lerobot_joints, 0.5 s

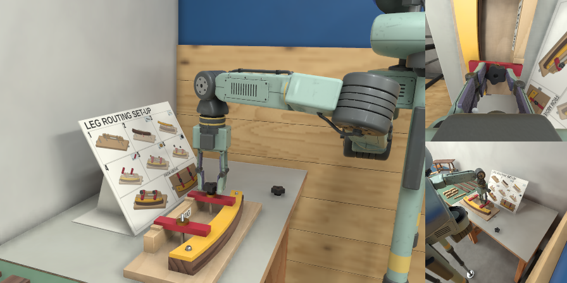R joints -104 109 80 119 -112 -89 -123, 533 262 102, 0 0 -100, 96 27 0, 39. Torso joints 617. Base. Camera 58 1019 424, 52 -82 -23, -84 -54 2
{"j1.pos": -103.7, "j2.pos": 109.4, "j3.pos": 80.1, "j4.pos": 119.0, "j5.pos": -111.9, "j6.pos": -89.0, "j7.pos": -122.5, "grip.pos": 33, "t1.pos": 617.5, "forward.pos": 0.0, "left.pos": 0.0, "turn_left.pos": 0.0}

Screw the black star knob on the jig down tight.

{"j1.pos": -103.7, "j2.pos": 109.2, "j3.pos": 79.9, "j4.pos": 119.2, "j5.pos": -111.6, "j6.pos": -89.2, "j7.pos": -120.9, "grip.pos": 29, "t1.pos": 617.5, "forward.pos": -0.1, "left.pos": 0.1, "turn_left.pos": 0.0}
